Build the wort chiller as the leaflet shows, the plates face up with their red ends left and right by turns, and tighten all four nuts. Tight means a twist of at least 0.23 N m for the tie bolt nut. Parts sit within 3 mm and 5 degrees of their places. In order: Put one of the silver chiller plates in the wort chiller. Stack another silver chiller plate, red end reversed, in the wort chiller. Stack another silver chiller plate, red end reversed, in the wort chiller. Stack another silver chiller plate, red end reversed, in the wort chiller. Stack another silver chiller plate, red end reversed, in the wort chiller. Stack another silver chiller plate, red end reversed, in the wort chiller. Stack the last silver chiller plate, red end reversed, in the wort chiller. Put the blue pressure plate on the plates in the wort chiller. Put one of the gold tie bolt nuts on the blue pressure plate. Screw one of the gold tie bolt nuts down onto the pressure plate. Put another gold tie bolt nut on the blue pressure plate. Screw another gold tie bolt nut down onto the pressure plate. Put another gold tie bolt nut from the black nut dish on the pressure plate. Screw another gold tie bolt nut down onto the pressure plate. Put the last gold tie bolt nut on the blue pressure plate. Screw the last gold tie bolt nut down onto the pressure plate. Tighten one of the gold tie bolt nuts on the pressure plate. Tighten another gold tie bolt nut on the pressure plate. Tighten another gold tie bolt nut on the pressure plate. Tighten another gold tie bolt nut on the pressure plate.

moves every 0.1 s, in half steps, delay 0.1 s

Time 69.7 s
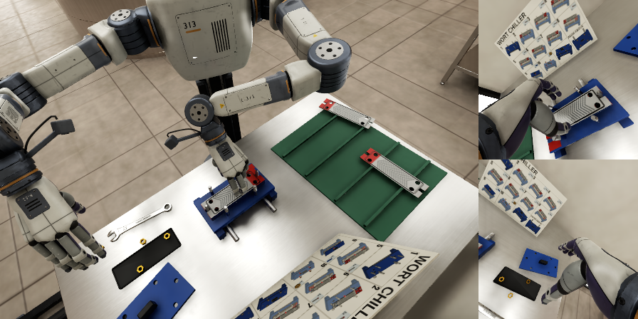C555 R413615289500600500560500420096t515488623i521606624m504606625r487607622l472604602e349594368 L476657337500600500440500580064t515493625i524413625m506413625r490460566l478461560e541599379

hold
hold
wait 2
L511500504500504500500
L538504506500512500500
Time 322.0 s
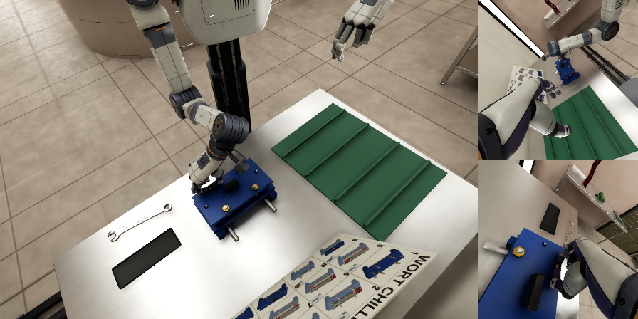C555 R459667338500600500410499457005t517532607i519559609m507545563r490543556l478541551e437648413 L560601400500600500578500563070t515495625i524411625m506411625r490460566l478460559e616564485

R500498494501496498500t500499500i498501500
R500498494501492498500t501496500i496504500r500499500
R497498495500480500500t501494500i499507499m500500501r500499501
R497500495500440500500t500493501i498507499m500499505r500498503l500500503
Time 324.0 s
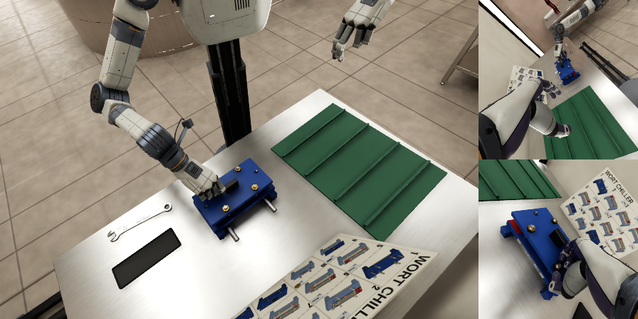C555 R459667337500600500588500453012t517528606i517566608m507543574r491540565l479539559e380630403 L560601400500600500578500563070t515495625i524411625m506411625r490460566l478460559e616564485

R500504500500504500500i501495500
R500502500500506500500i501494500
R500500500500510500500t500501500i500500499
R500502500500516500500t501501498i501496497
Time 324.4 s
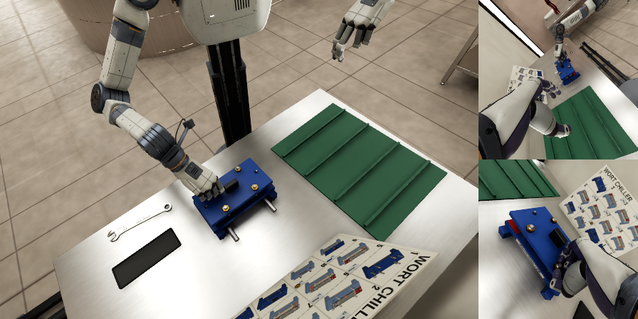C555 R459667336500600500587500450006t517532606i518561609m507543574r491540565l479539559e380631403 L560601400500600500578500563070t515495625i524411625m506411625r490460566l478460559e616564485

R499502502500540500500t501509495i502489493m500500497r499500498l500500498
R499502502500574500500t502515492i503483490r500500497e534546543
R499500504500598500500t502516492i504483490m500500497r500500497l501500497
R499500504500610500500t502517491i503481489m500500497r500500497
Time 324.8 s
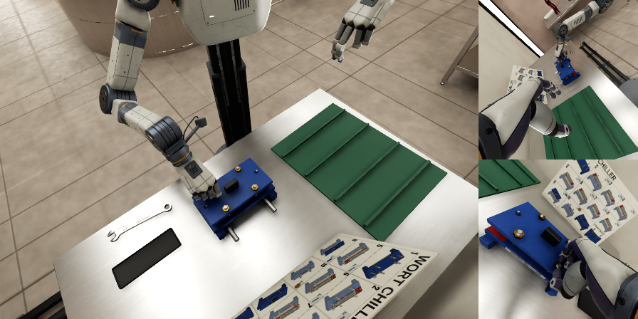C555 R459668336500600500563500422005t518533605i519560607m507543571r490540563l478539557e383635408 L560601400500600500578500563070t515495625i524411625m506411625r490460566l478460559e616564485

R499502502500612500500m500500497r500500497l501501498
R499502502500612500500m500500497r500500497l500501498
R502504501500610500500t501518490m500500497r500500497l500500498
R504504501502610501500t501518490m500500497l500500498e611518490
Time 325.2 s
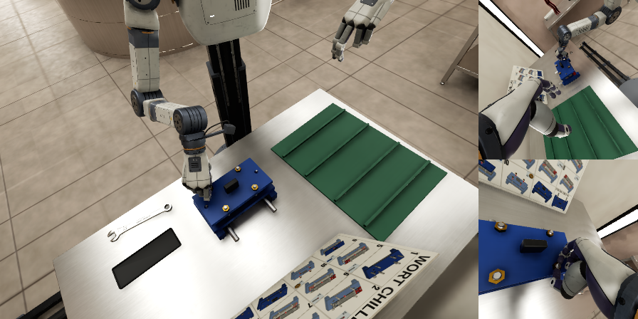C555 R459668337501600500491500400004t518533606i519560608m507543568r490540560l479540554e402647416 L560601400500600500578500563070t515495625i524411625m506411625r490460566l478460559e616565485

R503504499501584503500m500500497r500501498l500501498
R503504497501542503500e535498482
Rm500501498l500501498
R501504496r499501499
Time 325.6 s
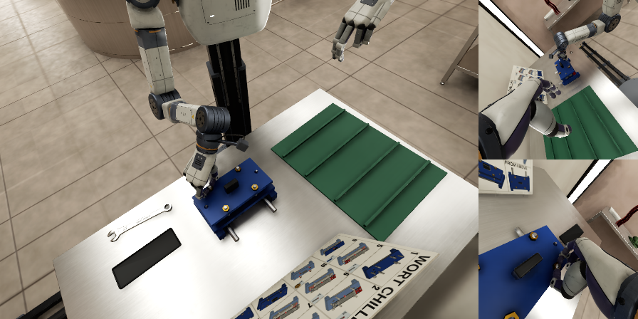C555 R459667338500600500446500416004t518533606i519560608m507543564r491541557l478541552e418649415 L560601400500600500578500563070t515495625i524411625m506411625r490460566l478460559e616564485

hold
Rt502513494i502486492
Rt500504498i500496498r501500500
Rt500499500i499501500r501499501l500500501
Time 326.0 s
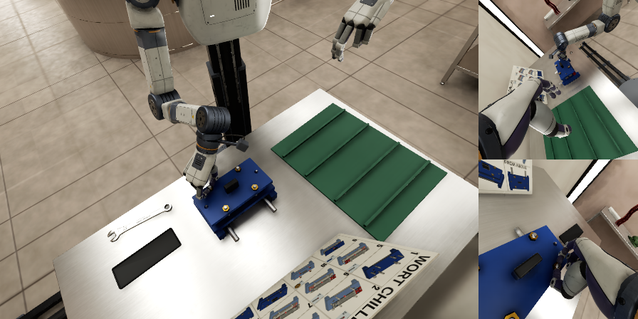C555 R459667338500600500446500416005t518533606i521560609m507544563r490542557l478542551e417649414 L560601400500600500578500563070t515495625i524411625m506411625r490460566l478460559e616565485

R501502496t500496502i498504500
Rt500494502i499507500m500500501
Rt500493500i499507500m500499505r500499502l500499501
Rt500494499i499504500m500499507r499501505l501497503
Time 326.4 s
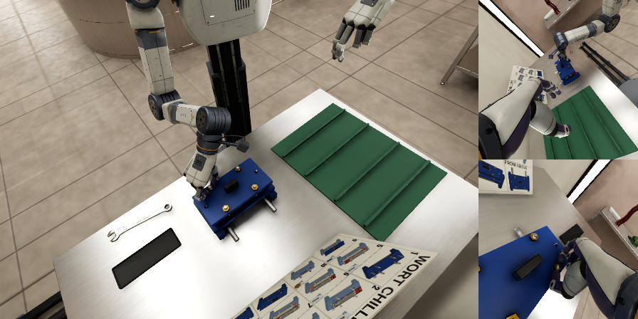C555 R459668337500600500446500416012t517528608i519565608m507544564r491541558l478541552e418649414 L560601400500600500578500563070t515495625i524411625m506411625r490460566l478460559e616565485

Ri499502500m500499507r499500505l500499503
Rt500502499i499501499m500500505r500499504l501498503
Rt500503500m499500504r500499503l500500505
R500494500i499500500
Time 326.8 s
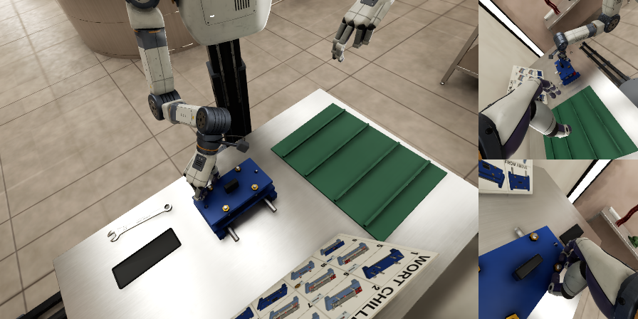C555 R459668337500600500447500415016t517525606i517568608m507543572r490540563l479539556e418649414 L560601400500600500578500563070t515495625i524411625m506411625r490460566l478460559e616565485

R500468500i500499500r500500502
R506444500500492500500m500501500
R530438497500462500500
R556448497500430500500
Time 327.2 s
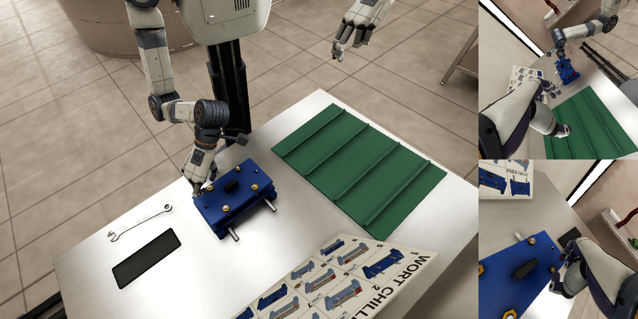C555 R460660337500600500451500413014t517527607i517567607m506543574r490540566l478539559e418648412 L560601400500600500578500563070t515495625i524411625m506411625r490460566l478460559e616565485

R575468495500404500500e463480465
R585488496500390500500e455476462
R588498495500382500500
R590504495501382498500
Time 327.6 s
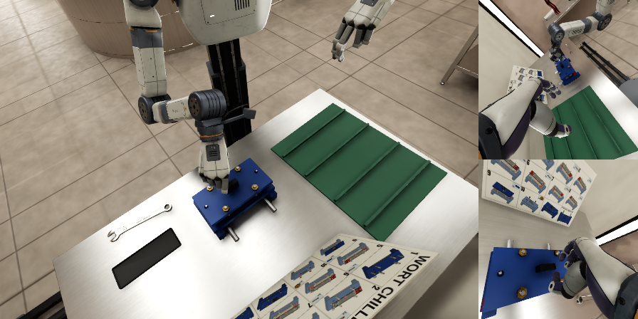C555 R475655336499600500516501401014t517527607i517567607m506544574r490540566l478539559e413645405 L560601400500600500578500563070t515495625i524411625m506411625r490460566l478460559e616564485

R588512495501386496500
R577524496501400496500
R549542497499438496500
R519552500499476497500
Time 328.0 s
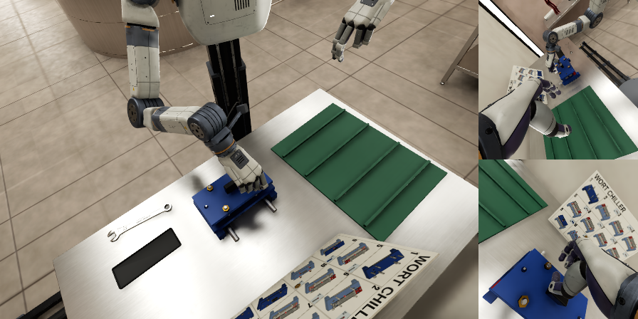C555 R492658335499600500578501438014t517527607i517567607m506544574r490540566l478539559e409638394 L560601400500600500578500563070t515495625i524411625m506411625r490460566l478460559e616564485

R501550503501494498500
R499536502
R500520500
hold
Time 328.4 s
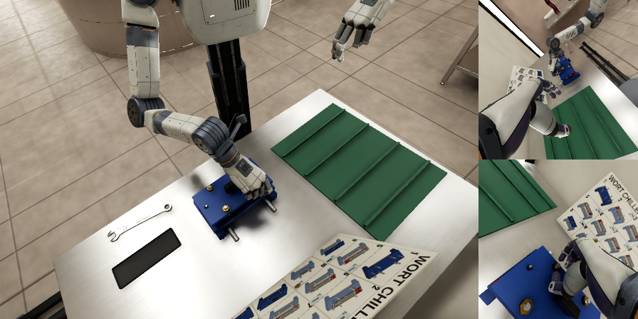C555 R493667335500600500582500442014t517527607i517567607m506544574r490540566l478539559e409639395 L560601400500600500578500563070t515495625i524411625m506411625r490460566l478460559e616564485

hold
R500502500
hold
Re487490487
Re467470466
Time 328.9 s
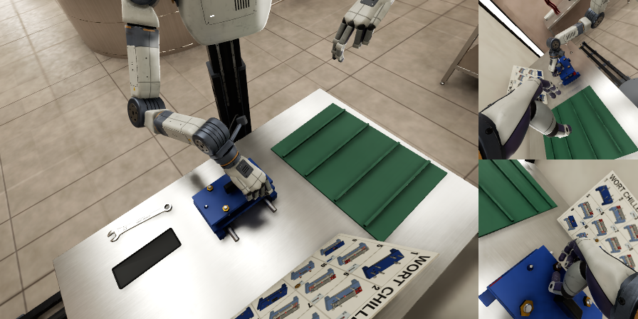C555 R493667335500600500582500442014t517527607i517567607m506544574r490540566l478539559e409639396 L560601400500600500578500563070t515495625i524411625m506411625r490460566l478460559e616564485

R501498498e455452452
Re454444447
Re460440449
Re465438451
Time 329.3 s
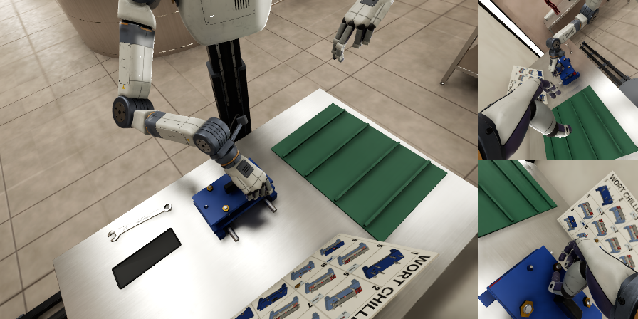C555 R493667335500600500581500442014t517527607i517567607m506544574r490540566l478539559e401631387 L560601400500600500578500563070t515495625i524411625m506411625r490460566l478460559e616564485

Re471438455
Re476438457
Re482436458
Re488434460
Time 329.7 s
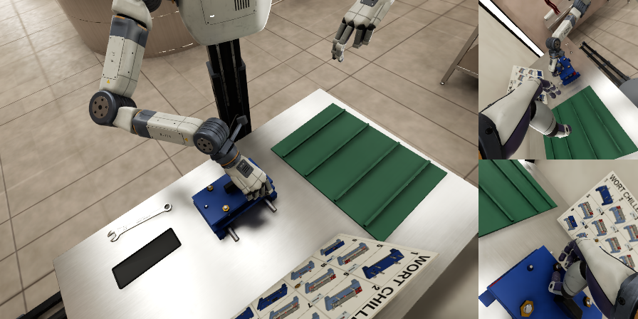C555 R493667335500600500581500442014t517527607i517567607m506544574r490540566l478539559e395618378 L560601400500600500578500563070t515495625i524411625m506411625r490460566l478460559e616564485

Re491434461
Re497434463
Re500436466
Re506434468
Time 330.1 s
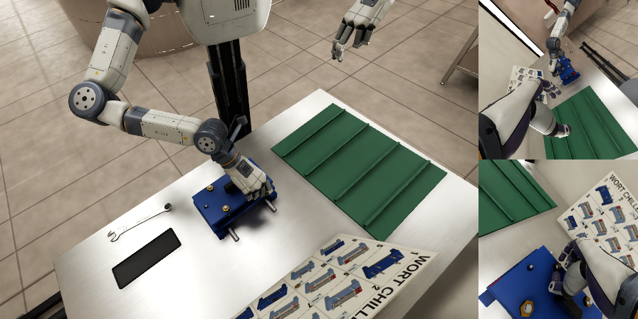C555 R493667335500600500581500442014t517527607i517567607m506544574r490540566l478539559e394605370 L560602400500600500578500563070t515495625i524411625m506411625r490460566l478460559e616565485

Re509436471
Re513436473
Re519436475
Re523434476
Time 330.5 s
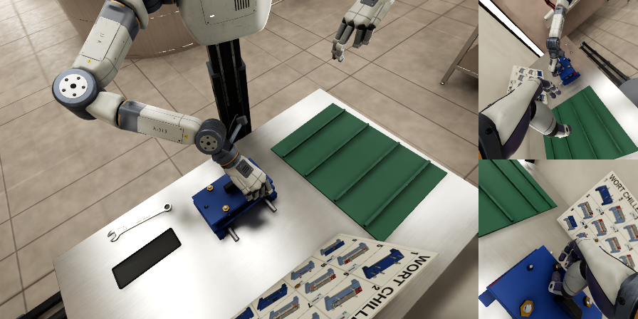C555 R493667335500600500581500442014t517527607i517567607m506544574r490540566l478539559e395592364 L560601400500600500578500563070t515495625i524411625m506411625r490460566l478460559e616564485

Re526438479
Re530436480
Re533440483
R499500502t500503500i500497501e534440486
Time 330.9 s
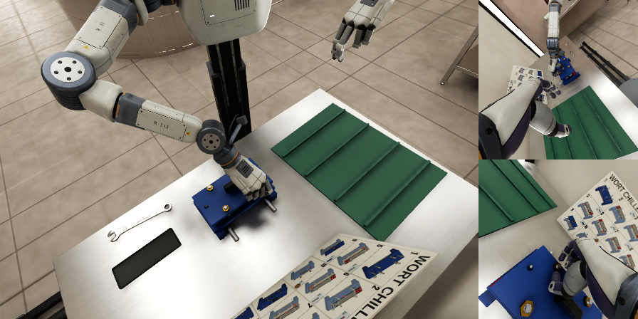C555 R493667335500600500581500442014t517527607i517567607m506544574r490540566l478539559e400579360 L560601400500600500578500563070t515495625i524411625m506411625r490460566l478460559e616564485

R499502502t500505500i500495501e528462490
R500504500500502500500
R500502500500504500500i501494500
R500500500500506500500i501494499
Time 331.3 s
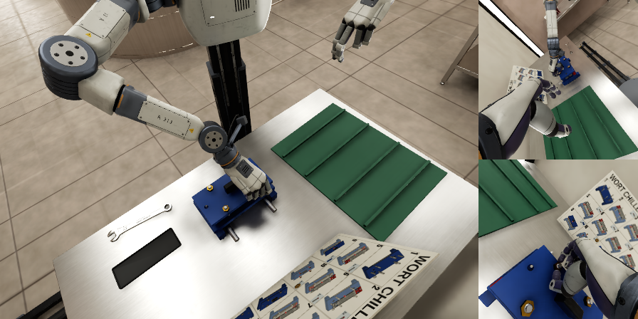C555 R493668335500600500581500441008t517531607i518563609m506544574r490540566l478539559e405572358 L560602400500600500578500563070t515495625i524411625m506411625r490460566l478460559e616565485

R500502500500510500500t500497499i501494499
R499502502500518500500t501503498i501495497r500501500
R499502502500550500500t501511494i502489493m500500497r500501498l501500498e499538504
R497500501502588501500t502518491i504483488r500500497
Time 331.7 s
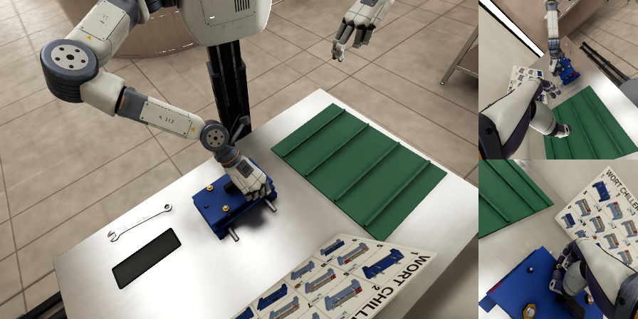C555 R493668335500600500576500435007t517530606i518560609m506544574r490540566l478539559e405574358 L560601400500600500578500563070t515495625i524411625m506411625r490460566l478460559e616565485

R497500501500612500500m500500497r500500497l501501497e544558500
R499500502500620500500t502518491i504480488m500500497r500500497e573550496
R499500502499620502500m500500497r500500497l500500498
R502500501499620502500t501518490i504480487m500500497r500500497l500500498e589548504
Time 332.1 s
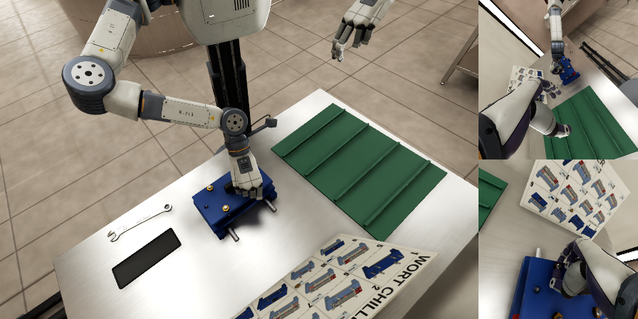C555 R492668335501600501517501401005t518532606i518560609m506544570r490540562l479540556e412584358 L559601400500600500578500563070t515495625i524411625m506411625r490460566l478460559e616564485

R502502501500620500500m500500497r500500497l500500498e594538507
R502502501500622500500
R503502499500620500500m500500497r500501498l500501498e582538518
R503502499501618503500
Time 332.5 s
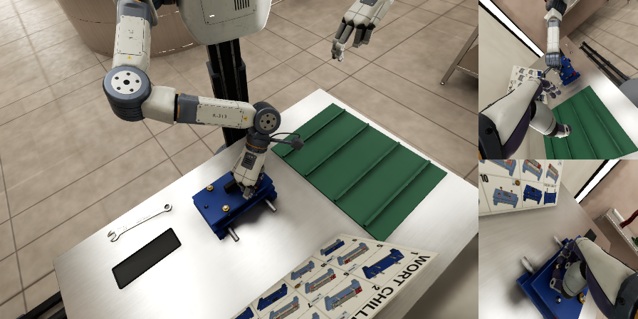C555 R492667336501600500438501421005t518532607i519559609m506544566r491540559l479540554e429593359 L560601400500600500578500563070t515495625i524411625m506411625r490460566l478460559e616564485

R503502499501584503500
Rm500501498r499501499l500501498
R501502496500508500500
hold
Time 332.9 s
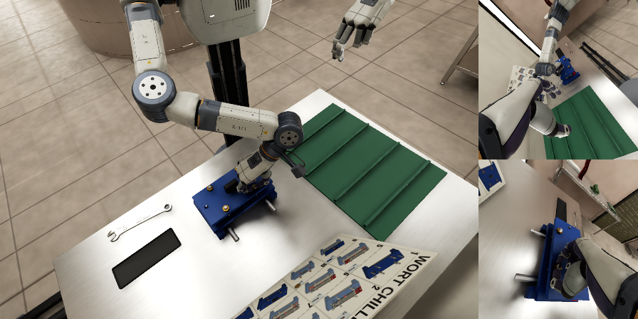C555 R492667336500600500405500468005t517532607i519559609m506544563r490541557l478541552e440598362 L560601400500600500578500563070t515495625i524411625m506411625r490460566l478460559e616564485

Rr500501499
Rt501511494i502487492
R501500496t500502499i500497499r500500501
R499498496501496498500t500498500i500502500r500499501
R499498496501492498500t500496501i499504500
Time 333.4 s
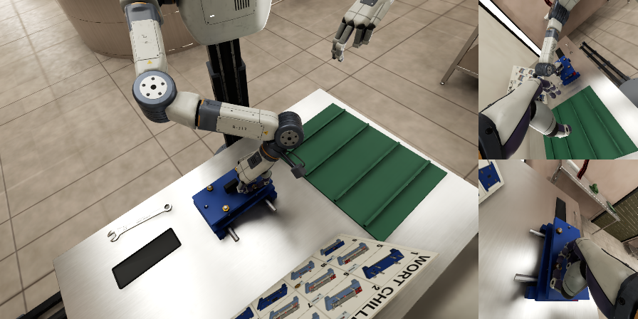C555 R492667336500600500405500468006t517532607i519560609m506545562r490542557l478542551e440598362 L560601400500600500578500563070t515495625i524411625m506411625r490460566l478460559e616564485

R499498496500474500500t500493501i499509499m500499502r500499501l500499501
R499500497500434500500t500493501i499507499m500499506r500498503l500499503e465472484
R500500500500398500500t500498499i499503499m500500507r500499506l500499503
R498500499500382500500t500502499m500500506l501498505e425452478
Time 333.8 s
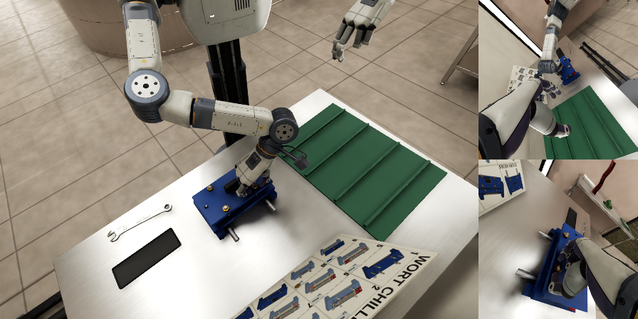C555 R492667335500600500420500440017t517524608i518568608m506544566r490540559l478541553e436596361 L560601400500600500578500563070t515495625i524411625m506411625r490460566l478460559e616564485

R498500499500378500500t500503499m500500506r500500503l500500503
R498500499500380500500r500500502l500501503e413452489
R500500500500380500500r500500502l500500502
R503498499501380498500m500500501r500500502l500500502e413456501
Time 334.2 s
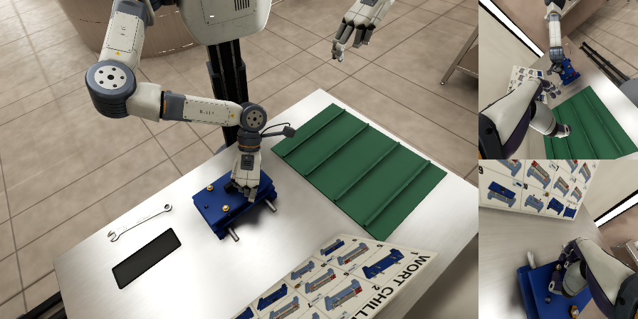C555 R492667335499600500492500400014t517527607i517567608m506544573r490540564l478541557e420587357 L560601400500600500578500563070t515495625i524411625m506411625r490460566l478460559e616565485

R503500499501378498500r500500502e421448504
R500498500501380498500l501500501
R501498498501396498500l501499501
R501498496501442498500
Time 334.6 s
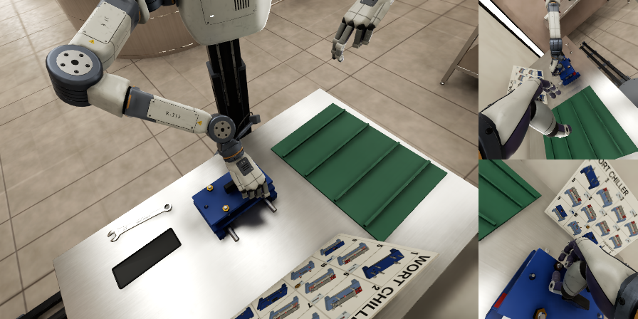C555 R492667336499600500569501428013t517527607i517567608m506544574r490540566l478540559e406576358 L560601400500600500578500563070t515495625i524411625m506411625r490460566l478460559e616564485

hold
hold
hold
Rt500503500i500496500
R500504500501504498500t500505500i500495500
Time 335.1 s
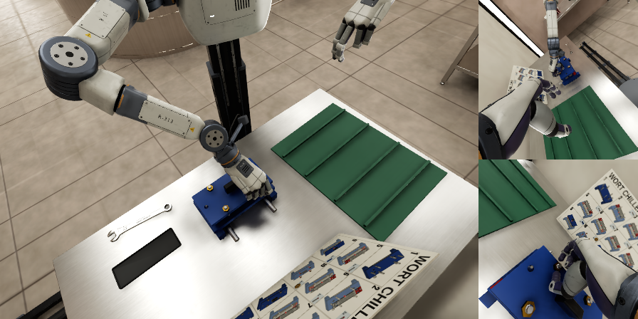C555 R493667335500600500580500440013t517527607i517567608m506544574r490540566l479539559e405572358 L560601400500600500578500563070t515495625i524411625m506411625r490460566l478460559e616564485

R501504498500506500500i500495500
R500502500500506500500i501494500
R500500500500510500500t500500499i501495500e504504499
R500502500500522500500t500497499i500499499
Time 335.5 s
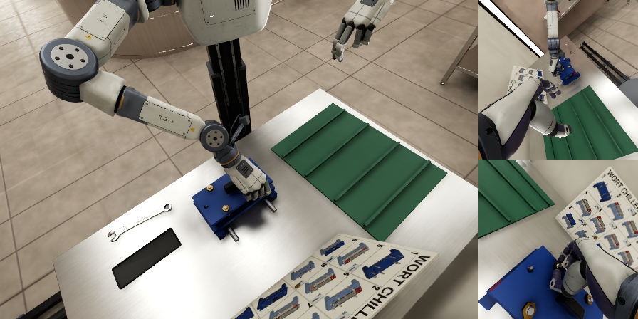C555 R493668335500600500578500437007t517532607i518562608m506544574r490540566l479539559e405573358 L560601400500600500578500563070t515495625i524411625m506411625r490460566l478460559e616564485

R499502502500554500500t501505497i501493496m500500499r500501499l500500499
R497502501500584500500t502513494i503488492m500500497r500500497l500500497e523550501
R497500501500602500500t503518491i504482489
R499500502500606500500t502516492m500500497r500500497l501500497e566544496
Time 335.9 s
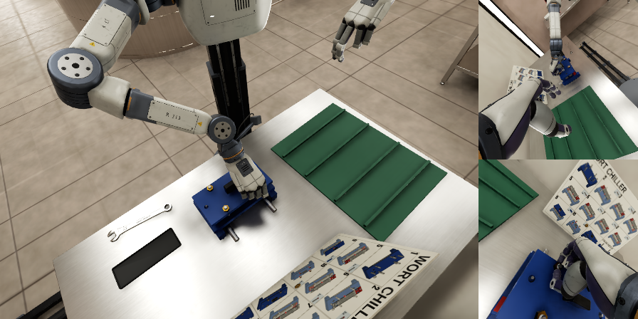C555 R492668335500600501552500415006t518532606i519560608m506544573r490540565l479539558e406579358 L560601400500600500578500563070t515495625i524411625m506411625r490460566l478460559e616564485

R502502501500606500500t501518490i502481488m500500497r500500497
R502502501499608502500m500500497r500500497l501501498e584542502
R502502501499608502500m500500497r500500497l500500498
R502502501499600502500m500500497r500500497l500500498e577536510
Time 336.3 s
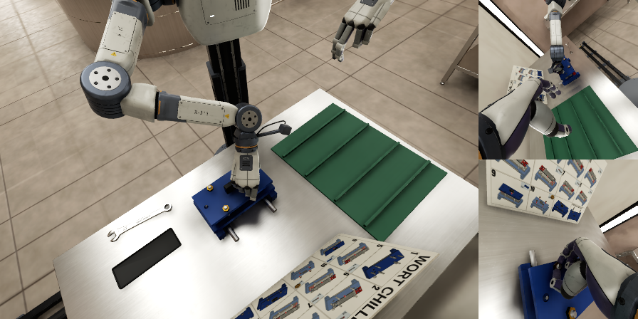C555 R492668336501600500481500402005t518532606i518560608m506544569r490540561l479540555e419588358 L560601400500600500578500563070t515495625i524411625m506411625r490460566l478460559e616564485

R503504499500564500500
R501504498502528501500m500500497r500501498l500501498
hold
hold
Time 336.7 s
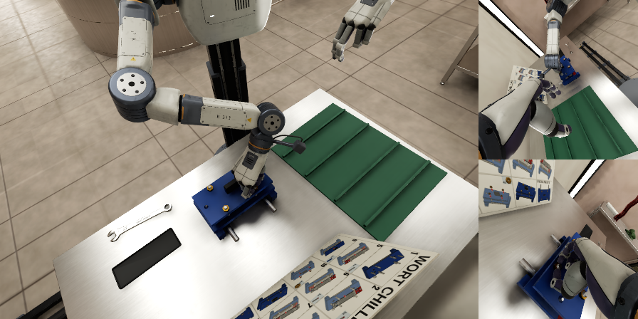C555 R492668336501600500438500421005t517533606i518560609m506544565r490540558l479540553e429593359 L560601400500600500578500563070t515495625i524411625m506411625r490460566l478460559e616564485

Ri504480487m500501498r499501499l500501499
R501504498500520500500
R501504498500556500500
R501504498500564500500r500501499
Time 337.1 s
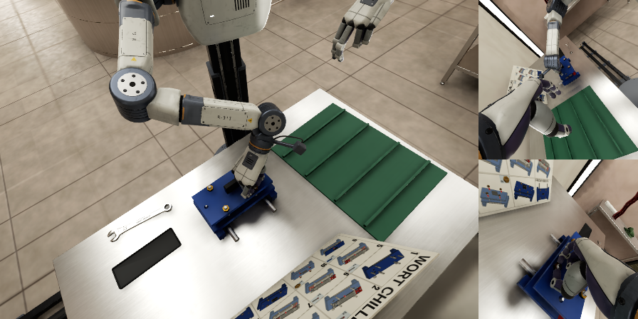C555 R492668336501600500435500424005t517532606i518560609m506545563r490541557l478542551e430594359 L560601400500600500578500563070t515495625i524411625m506411625r490460566l478460559e616564485

R501504498502538501500
hold
hold
R499500497500500500500t502514493i503484491r500501500
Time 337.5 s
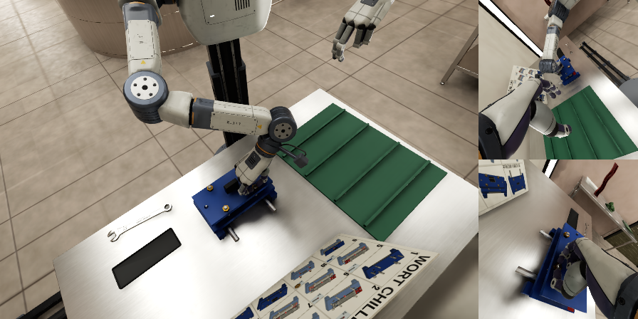C555 R492668336500600500416500446005t516533606i518560609m506545562r490542556l478542551e435597361 L560601400500600500578500563070t515495625i524411625m506411625r490460566l478460559e616564485

R499498497500498500500t501505498i501494498
R501498496500494500500t499499500i499501500r500499500
R501498496500484500500t499497500i499504500r500499500e494486494
R499498496500452500500t499495500i499506499
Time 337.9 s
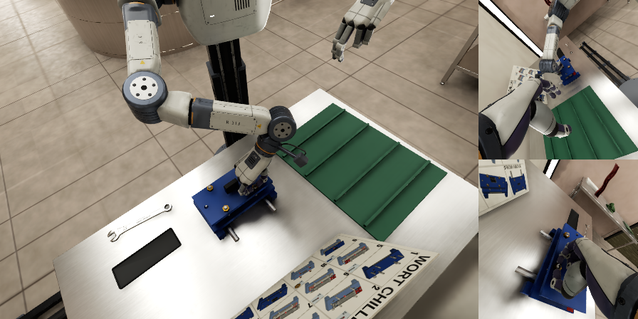C555 R492667336500600500417500444006t517532607i518560609m506545562r490542556l478542551e435597361 L560601400500600500578500563070t515495625i524411625m506411625r490460566l478460559e616564485

R499498497500416500500t500493501i499507499m500499505r500500503l500498504
R498500499500396500500t501497500i499504499m500499506r500499504l500499503e427460485
R498500499500390500500t501500499i500501499m500500506r500499507l501498506
R500500500500392500500t501502499m500500506e418454492
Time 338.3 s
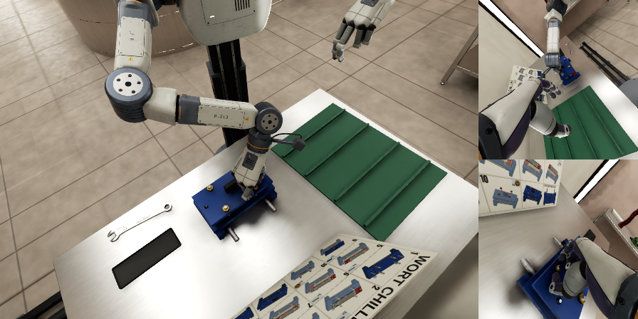C555 R492667335500600500454500411016t516525607i517567608m506544566r490541559l478540554e426591358 L560601400500600500578500563070t515495625i524411625m506411625r490460566l478460559e616565485

R500500500500398500500m500500506r500500504l501499504
R502498501501434498500r500500502l500500502
R500500500501472498500m500500502r500500502
Rl500500501
